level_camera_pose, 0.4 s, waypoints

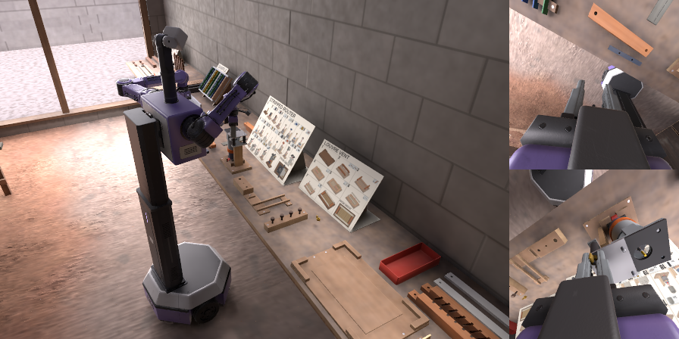R -127 891 1820, 0 100 0, -15 0 99, 13. L -451 878 2166, 0 100 1, 71 0 -71, 34. Base. Camera 1131, 0 52 85, 100 1 0
R468723705500600500485500599013 L387719792500600501571500429034 B500500500

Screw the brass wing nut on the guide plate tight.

R468723705500600500486500599000 L387719791
